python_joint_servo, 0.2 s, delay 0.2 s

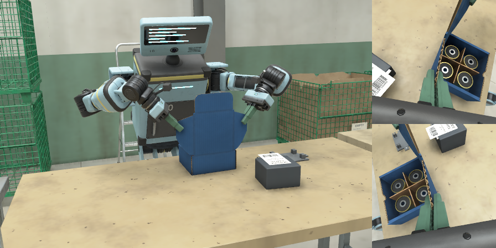R joints 113 36 -68 73 -71 72 -38, 649 -135 185, 17 69 -71, 96 -28 -4, 2. L joints 116 33 -72 70 -68 71 -40, 655 114 186, 15 -68 -71, -97 -25 3, 2. Torso joints 385. Base. Camera 1850 -494 501, -93 30 -24, 31 95 -3
right.servo_j([1.969, 0.620, -1.178, 1.272, -1.243, 1.261, -0.663])
right.gripper.move(0.002)
left.servo_j([2.023, 0.568, -1.257, 1.216, -1.195, 1.242, -0.705])
left.gripper.move(0.002)
torso.move(0.385)
base.move(0.000, 0.000, 0.000)

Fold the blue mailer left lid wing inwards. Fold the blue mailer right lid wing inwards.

right.servo_j([2.002, 0.736, -1.262, 1.597, -1.495, 1.061, -0.130])
right.gripper.move(0.000)
left.servo_j([2.084, 0.692, -1.380, 1.548, -1.421, 1.010, -0.176])
left.gripper.move(0.000)
torso.move(0.384)
